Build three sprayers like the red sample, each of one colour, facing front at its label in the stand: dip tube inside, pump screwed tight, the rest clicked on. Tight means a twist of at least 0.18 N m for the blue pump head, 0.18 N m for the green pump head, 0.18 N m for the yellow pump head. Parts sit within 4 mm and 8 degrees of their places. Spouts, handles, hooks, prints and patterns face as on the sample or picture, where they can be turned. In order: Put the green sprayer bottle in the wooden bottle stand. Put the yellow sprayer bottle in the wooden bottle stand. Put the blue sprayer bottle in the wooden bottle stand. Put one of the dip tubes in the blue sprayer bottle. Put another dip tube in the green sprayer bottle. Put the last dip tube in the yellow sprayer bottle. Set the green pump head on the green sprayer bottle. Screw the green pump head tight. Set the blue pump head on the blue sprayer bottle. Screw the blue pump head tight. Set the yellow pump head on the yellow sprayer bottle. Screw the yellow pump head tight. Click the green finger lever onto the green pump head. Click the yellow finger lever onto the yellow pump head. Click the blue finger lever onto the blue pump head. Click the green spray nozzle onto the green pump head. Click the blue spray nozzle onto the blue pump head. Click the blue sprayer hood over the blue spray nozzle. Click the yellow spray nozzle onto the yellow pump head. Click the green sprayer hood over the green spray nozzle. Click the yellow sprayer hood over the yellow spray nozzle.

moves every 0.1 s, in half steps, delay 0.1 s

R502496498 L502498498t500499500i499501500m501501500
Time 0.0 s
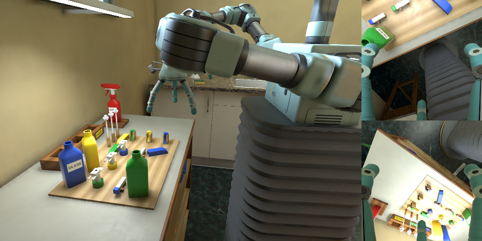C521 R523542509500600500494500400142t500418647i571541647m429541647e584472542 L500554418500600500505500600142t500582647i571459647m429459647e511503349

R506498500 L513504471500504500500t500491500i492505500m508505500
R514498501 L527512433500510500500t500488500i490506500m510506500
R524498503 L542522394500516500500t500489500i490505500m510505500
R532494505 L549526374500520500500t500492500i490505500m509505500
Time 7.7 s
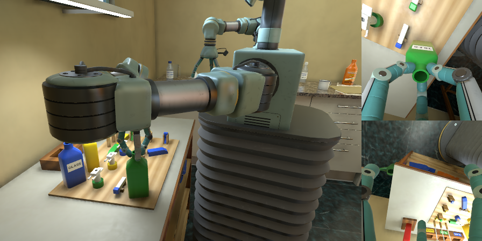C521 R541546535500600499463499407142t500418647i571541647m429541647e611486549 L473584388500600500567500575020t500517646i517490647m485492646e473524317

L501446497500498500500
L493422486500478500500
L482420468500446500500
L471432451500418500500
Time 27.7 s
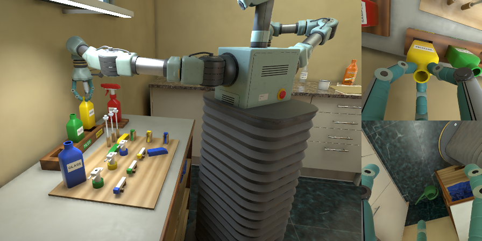C521 R626546575500600500414499448142t500418647i571541647m429541647e690486544 L388572497501600500561500421021t500518646i516491647m484490646e441523451

L502526498
L504534498
L504540498
L504538496
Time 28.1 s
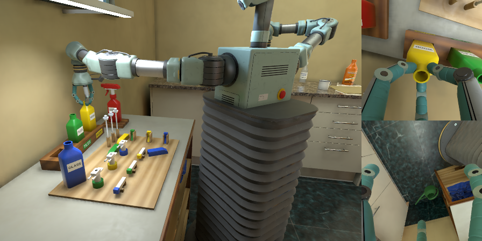C521 R626546575500600500414500448142t500418647i571541647m429541647e690486544 L388578497502600501560499420021t500518646i516491647m484490646e441526451

L502528498
hold
L504504500
hold
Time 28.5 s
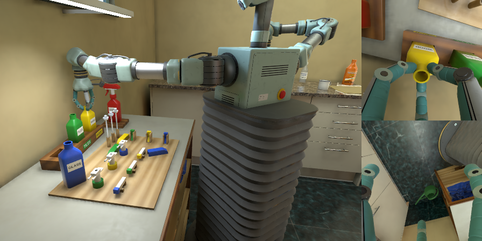C521 R626546575500600500414500448142t500418647i571541647m429541647e690486544 L388583497502600501560500420021t500518646i516491647m484490646e441530451

hold
L502498498
Lt500495498i493504497m506503498
L502496498t500500501i499500500m501500500
L502494498t500501500i501499500m499499500
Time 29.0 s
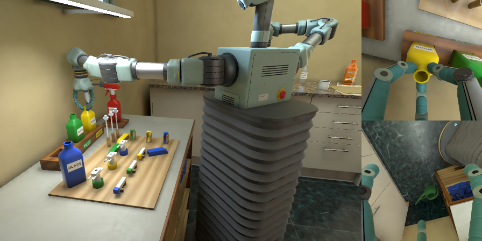C521 R626546575500600500414499448142t500418647i571541647m429541647e690486544 L388583497502600501560500420022t500519647i516491647m484490646e441530451

L502492498t500502500i502499500m498499500
L504472494t500504499i503499499m497498499
L506436488500502500500t500508500i508496500m493496500
L514426458500504500500i507496500
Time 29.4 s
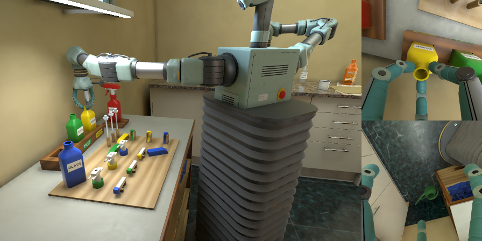C521 R626546575500600500414500448142t500418647i571541647m429541647e690486544 L388581496502600501560499420028t500523646i519490647m481489646e441529451

L525446416500510500500
L535478378500512500500
L538496360500514500500t500501500m499500500
L540502358500516500500m499500500
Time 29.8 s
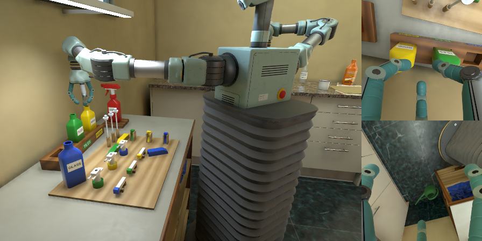C521 R626546575499600500414499448142t500418647i571541647m429541647e690486544 L394572477501600501554500416041t500529647i525486647m476485646e441525426

L540502360500516500500
L540502362500516500500
L540500362500516500500
L542500359500516500500
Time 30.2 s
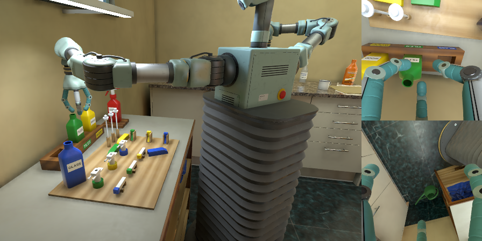C521 R626546575500600500414500448142t500418647i571541647m429541647e690486544 L401573450501600501545500411042t500529647i525486647m475485647e449526400

L540500360500514500500
L540502360498514500500
L540502360498514500500
L538502364498516500500
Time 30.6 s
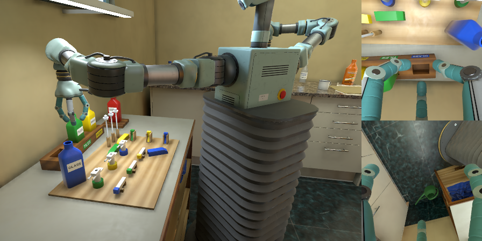C521 R626546574500600500414500448142t500418647i571541647m429541647e690486544 L408574424500600500536500407042t500529647i525486647m475485647e462525380

L537500372500514500500e573496425
L533500392500512500500e563498441
L525498420500508500500e548498459
L515498452e528498478
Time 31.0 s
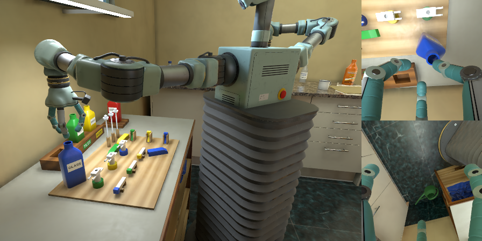C521 R626546574500600500414500448142t500418647i571541647m429541647e690486544 L413574404500600501529501404042t500529647i525486647m475485647e472524369

L508498478498502500500
hold
hold
hold
